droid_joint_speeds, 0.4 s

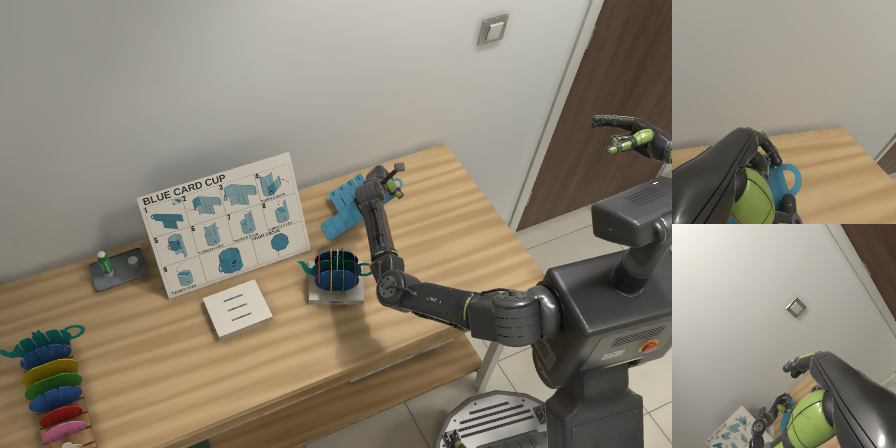R joints 93 59 -31 140 82 -79 144, 345 -101 556, 30 94 -18, 92 -33 -21, 96, tips 15 -12 123, 24 105 124, 6 106 125, -10 40 66, -21 39 60. L joints 50 31 -33 58 74 -50 20, 678 225 118, 8 -68 -73, -99 -13 1, 23, tips 16 -21 107, 17 -72 108, 6 -45 62, -10 -43 56, -22 -42 51. Torso joints 421. Base. Camera -552 822 1643, 59 -20 -79, -28 -96 3

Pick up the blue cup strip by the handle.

[0.00, 0.00, 0.00, 0.00, 0.00, 0.00, 0.00, 0.00, 0.000, 0.000, 0.000, 0.000, 0.000, 0.000, 0.000, 0.000, 0.000, 0.000, 0.000, 0.000, 0.000, 0.000, 0.000, 0.00, 0.04, 0.20, 0.04, 0.28, -0.09, -0.03, 0.92, 0.000, 0.000, 0.000, 0.000, 0.000, 0.000, 0.000, 0.000, 0.000, 0.000, 0.000, 0.000, 0.000, 0.000, 0.000, 0.000, 0.000, 0.000, 0.000]
